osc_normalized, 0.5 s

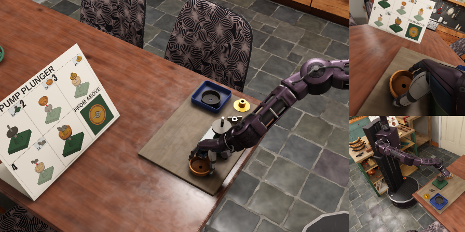R 664 21 780, 19 34 -92, 88 -48 0, 46, tips 13 -1 105, 13 79 106, 5 37 59, -9 34 53, -18 33 48. Base. Camera 587 809 1892, 14 -65 -75, -98 -21 1

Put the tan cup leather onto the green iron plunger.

[-0.043, -0.119, 0.513, 0.001, 0.006, -0.117, 0.22, -0.002, 0.008, -0.009, 0.000, -0.008, -0.006, 0.000, 0.000, -0.016, 0.001, -0.001, -0.017, 0.004, 0.000, -0.017, 0.000, 0.000, 0.000]
